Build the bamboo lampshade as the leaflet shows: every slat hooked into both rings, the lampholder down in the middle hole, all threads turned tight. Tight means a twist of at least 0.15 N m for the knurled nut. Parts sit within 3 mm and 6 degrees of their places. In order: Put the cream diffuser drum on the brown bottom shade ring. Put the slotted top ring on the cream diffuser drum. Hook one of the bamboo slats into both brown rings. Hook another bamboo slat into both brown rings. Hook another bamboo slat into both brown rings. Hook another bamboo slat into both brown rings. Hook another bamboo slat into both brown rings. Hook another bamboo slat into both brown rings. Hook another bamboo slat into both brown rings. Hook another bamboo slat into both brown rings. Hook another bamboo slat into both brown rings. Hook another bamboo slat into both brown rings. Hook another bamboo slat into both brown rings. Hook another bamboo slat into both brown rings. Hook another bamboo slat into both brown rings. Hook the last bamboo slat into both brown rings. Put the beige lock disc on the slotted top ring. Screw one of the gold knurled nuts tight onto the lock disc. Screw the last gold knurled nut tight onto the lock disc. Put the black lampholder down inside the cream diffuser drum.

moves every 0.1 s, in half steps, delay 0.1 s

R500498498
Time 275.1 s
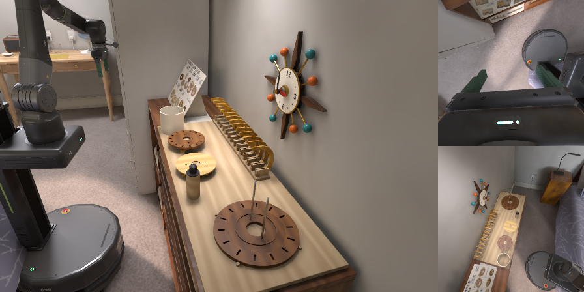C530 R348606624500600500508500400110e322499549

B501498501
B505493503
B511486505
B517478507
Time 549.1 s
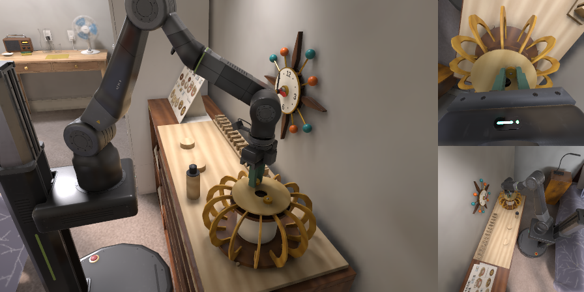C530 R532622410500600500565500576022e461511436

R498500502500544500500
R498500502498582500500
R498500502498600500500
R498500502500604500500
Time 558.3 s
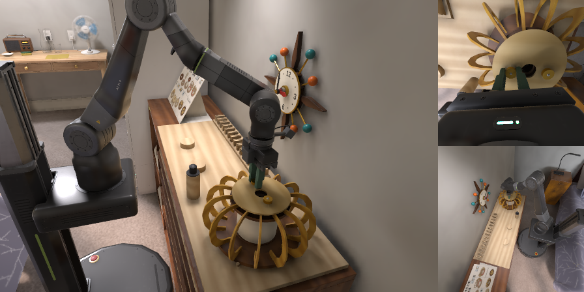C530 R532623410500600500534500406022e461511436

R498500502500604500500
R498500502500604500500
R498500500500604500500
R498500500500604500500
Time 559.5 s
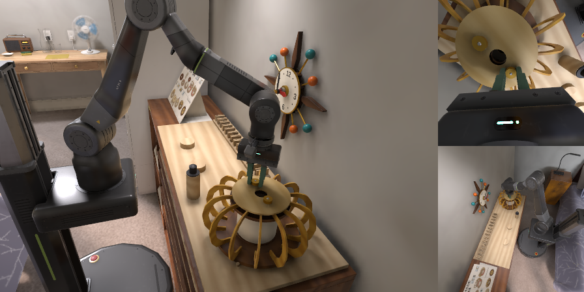C530 R532623410500600500410500543022e461511436

R498500500500604500500
R498500500500604500500
R498500500500598502500
R498500500500562502500
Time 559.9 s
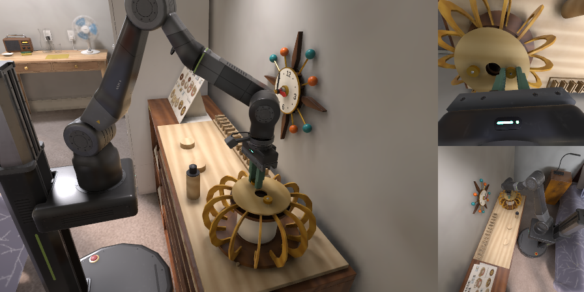C530 R532623410500600500466500594022e461511436

R498500502500522500500
hold
hold
R498500500500500500510
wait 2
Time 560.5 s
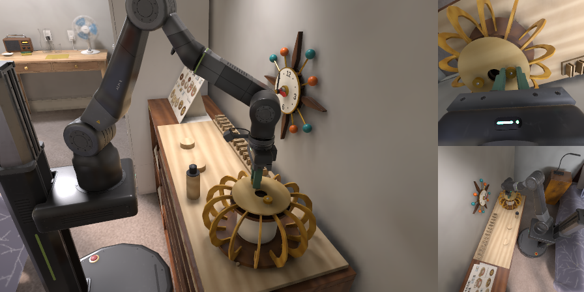C530 R532623410500600500493500600022e461511436

hold
hold
hold
R498498502500476500500
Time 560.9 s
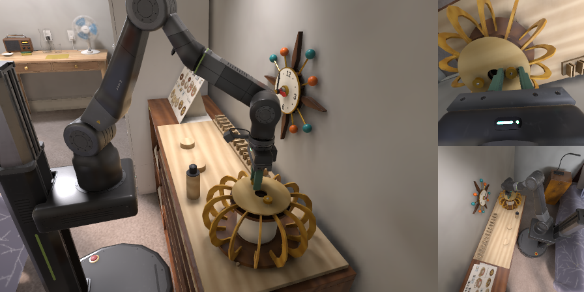C530 R532623410500600500493500600032e461511436

R498498502500434500500
R498498502500404498500
R498498502500396498500
R498498502500396500500
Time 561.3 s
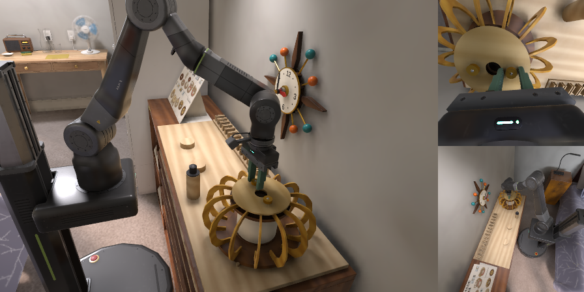C530 R532623410500600500444500583032e461511436

R498498502500396500500
R498498502500396500500
R496498501500396500500
R496498501500396500500
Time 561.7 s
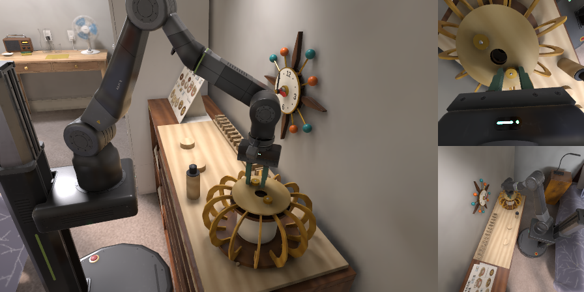C530 R532623410500600500401500510032e461511436

R498498500500396500500
R498498500500396500500
R498498502500396500500
R498498502500396500500
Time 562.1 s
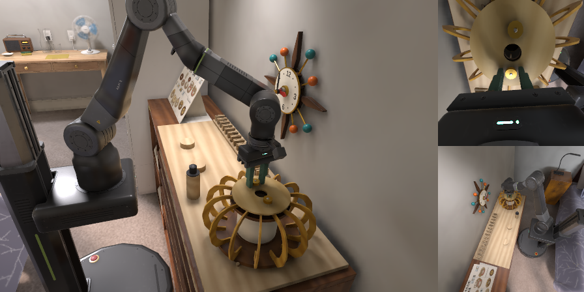C530 R532623410500600500417500445032e461511436

R498498502500396500500
R498498500500396500500
R498498502500394500500
R498498502500394500500
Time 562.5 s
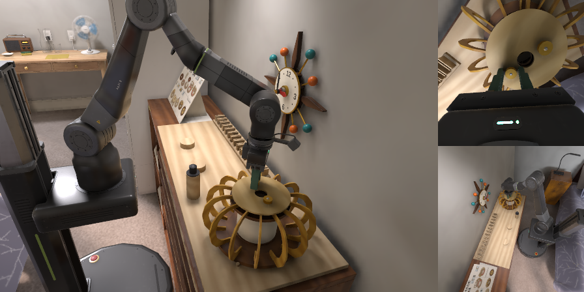C530 R532623410500600500490500400032e461511436

R498498502500396500500
R496498499500396500500
R496498499500396500500
R498498502500396500500
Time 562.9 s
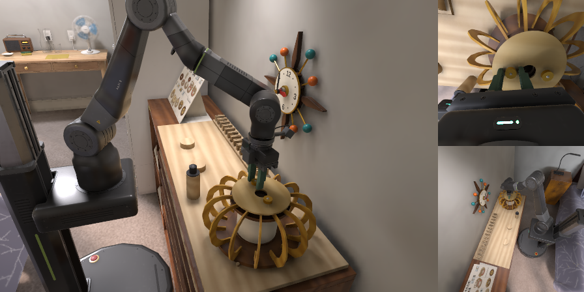C530 R532623410500600500556500417032e461511436

R498498502500396500500
R498498502500396500500
R498498502500396500500
R498498502500396498500
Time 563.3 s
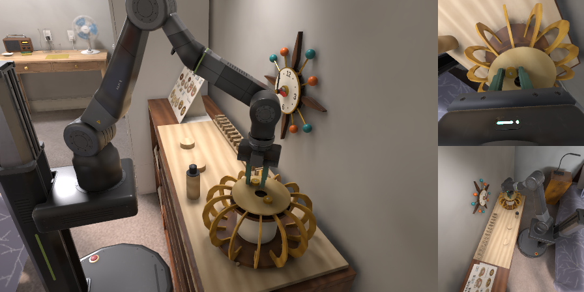C530 R532623410500600500598500480032e461511436

R498498502500396498500
R498496500500396500500
R498498500500396500500
R498498502500420500500
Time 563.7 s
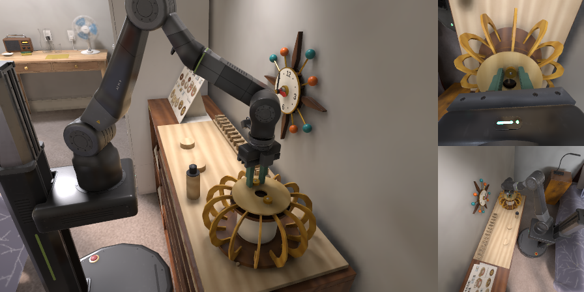C530 R532622410500600500583500555032e461511436

R496498501500460500500
hold
hold
R498498502500502500468
hold
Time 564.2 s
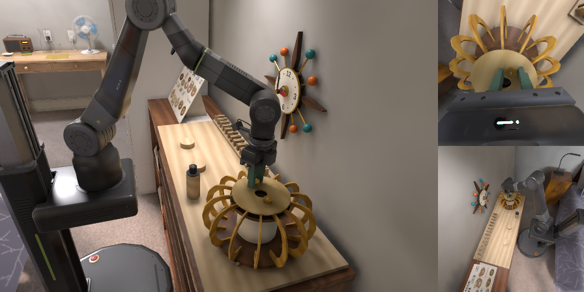C530 R532623410500600500565500576032e461511436

hold
hold
hold
hold
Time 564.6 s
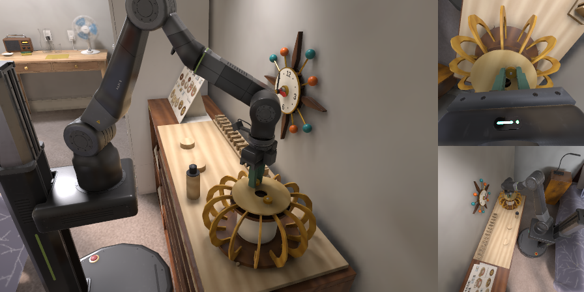C530 R532623410500600500566500576022e461511436

R498498500500522500500
R498498500500564500500
R498498500500594500500
R498498502500602500500
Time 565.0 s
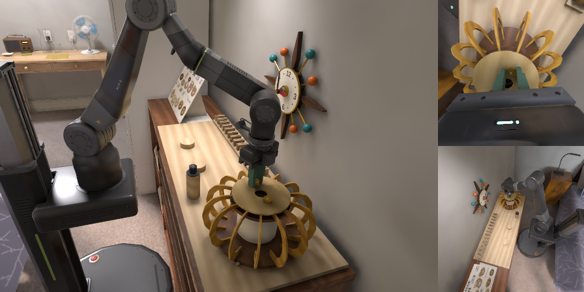C530 R532623410500600500580500560022e461511436

R498498502500602500500
R498498502500604500500
R498498500498604500500
R498498500500604500500
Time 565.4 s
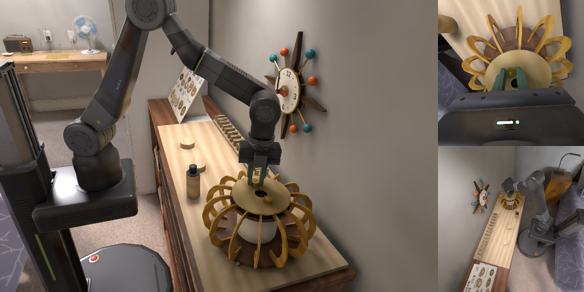C530 R532623410500600500599500486022e461511436

R498498500500604500500
R498498500500604500500
R498498502500602500500
R498500502500602500500
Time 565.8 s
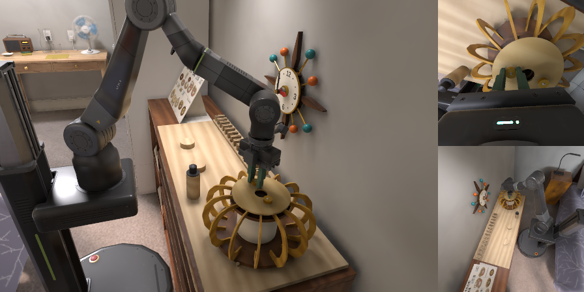C530 R532623410500600500553500415022e460511436

R498500502500604500500
R498500500500604500500
R498500500500604500500
R498500500500604500500
